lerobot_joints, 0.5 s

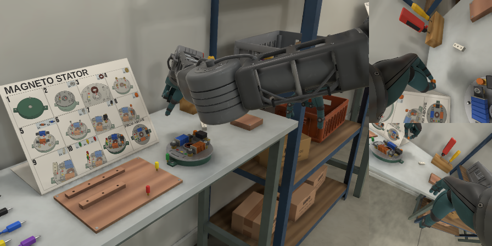R joints 82 30 -107 131 35 -89 107, 384 -30 109, 0 0 -100, 100 0 0, 86, tips 15 -4 125, 24 97 125, 6 98 125, -10 40 66. L joints 64 40 -73 77 53 -47 -7, 706 232 100, 25 29 -92, -74 67 0, 2, tips 15 -35 125, 16 -59 125, 7 -44 71, -10 -40 63. Torso joints 408. Base. Camera -139 861 529, 70 -58 -41, -63 -77 1
{"right_j1.pos": 81.8, "right_j2.pos": 30.4, "right_j3.pos": -106.9, "right_j4.pos": 130.8, "right_j5.pos": 34.8, "right_j6.pos": -88.8, "right_j7.pos": 107.0, "right_grip.pos": 90, "right_thumb_x.pos": 15.2, "right_thumb_y.pos": -4.0, "right_thumb_z.pos": 124.5, "right_index_x.pos": 23.6, "right_index_y.pos": 97.0, "right_index_z.pos": 125.3, "right_middle_x.pos": 6.3, "right_middle_y.pos": 97.6, "right_middle_z.pos": 125.0, "right_ring_x.pos": -10.0, "right_ring_y.pos": 40.3, "right_ring_z.pos": 65.6, "left_j1.pos": 64.3, "left_j2.pos": 39.9, "left_j3.pos": -72.9, "left_j4.pos": 77.2, "left_j5.pos": 52.7, "left_j6.pos": -46.7, "left_j7.pos": -6.9, "left_grip.pos": 2, "left_thumb_x.pos": 14.9, "left_thumb_y.pos": -34.7, "left_thumb_z.pos": 124.5, "left_index_x.pos": 15.6, "left_index_y.pos": -59.2, "left_index_z.pos": 125.4, "left_middle_x.pos": 6.6, "left_middle_y.pos": -44.1, "left_middle_z.pos": 71.3, "left_ring_x.pos": -9.9, "left_ring_y.pos": -40.4, "left_ring_z.pos": 62.9, "t1.pos": 407.6, "forward.pos": 0.0, "left.pos": 0.0, "turn_left.pos": 0.0}

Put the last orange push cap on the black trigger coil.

{"right_j1.pos": 81.9, "right_j2.pos": 30.4, "right_j3.pos": -106.9, "right_j4.pos": 130.8, "right_j5.pos": 34.8, "right_j6.pos": -88.9, "right_j7.pos": 107.0, "right_grip.pos": 90, "right_thumb_x.pos": 15.2, "right_thumb_y.pos": -4.0, "right_thumb_z.pos": 124.4, "right_index_x.pos": 24.1, "right_index_y.pos": 97.2, "right_index_z.pos": 125.3, "right_middle_x.pos": 6.3, "right_middle_y.pos": 97.8, "right_middle_z.pos": 125.0, "right_ring_x.pos": -10.0, "right_ring_y.pos": 40.3, "right_ring_z.pos": 65.9, "left_j1.pos": 60.6, "left_j2.pos": 51.2, "left_j3.pos": -72.8, "left_j4.pos": 92.9, "left_j5.pos": 69.3, "left_j6.pos": -42.6, "left_j7.pos": -30.1, "left_grip.pos": 0, "left_thumb_x.pos": 15.5, "left_thumb_y.pos": -38.4, "left_thumb_z.pos": 123.2, "left_index_x.pos": 15.9, "left_index_y.pos": -56.0, "left_index_z.pos": 124.7, "left_middle_x.pos": 6.5, "left_middle_y.pos": -43.9, "left_middle_z.pos": 71.7, "left_ring_x.pos": -9.9, "left_ring_y.pos": -40.4, "left_ring_z.pos": 63.4, "t1.pos": 407.6, "forward.pos": 0.0, "left.pos": -0.1, "turn_left.pos": 0.0}
